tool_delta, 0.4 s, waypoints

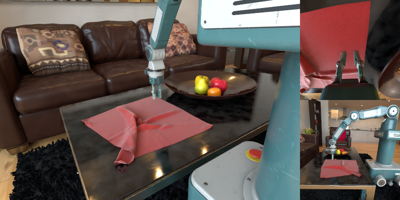R 18 305 780, 0 100 0, 85 0 52, 18. Base. Camera 790, -2 38 92, 100 5 0

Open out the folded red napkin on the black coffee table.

R475452472500499524501 B500500500
